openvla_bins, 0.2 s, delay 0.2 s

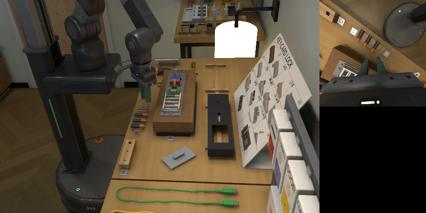R -52 -35 1184, 8 82 56, -54 -44 72, 22. Camera 721, -8 -82 -56

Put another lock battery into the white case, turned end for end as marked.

122 135 132 130 164 153 51
